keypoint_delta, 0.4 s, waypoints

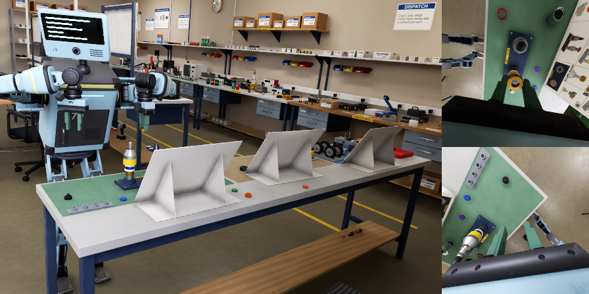R -581 348 1472, 1 100 0, -100 1 0, 36. L -317 353 1601, 0 100 1, 59 1 -81, 31. Base. Camera 1438, 2 25 97, 100 -9 0

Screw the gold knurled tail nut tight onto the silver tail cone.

R500500500496500500505500500 L430531438485500525516500471 B500500500
